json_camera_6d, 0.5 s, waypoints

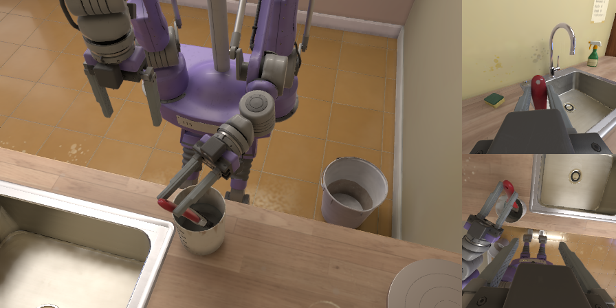R -172 -69 700, 0 60 80, -97 -18 14, 80. L -104 86 709, -65 69 -31, -75 -53 40, 30. Camera 836, 0 -60 -80
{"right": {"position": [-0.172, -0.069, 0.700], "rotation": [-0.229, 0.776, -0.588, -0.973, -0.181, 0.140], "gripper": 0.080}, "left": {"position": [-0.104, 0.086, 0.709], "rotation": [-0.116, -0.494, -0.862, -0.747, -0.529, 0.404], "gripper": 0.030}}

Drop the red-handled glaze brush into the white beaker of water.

{"right": {"position": [-0.172, -0.070, 0.700], "rotation": [-0.229, 0.776, -0.587, -0.973, -0.181, 0.140], "gripper": 0.080}, "left": {"position": [-0.101, 0.101, 0.734], "rotation": [-0.121, -0.490, -0.864, -0.747, -0.528, 0.404], "gripper": 0.000}}
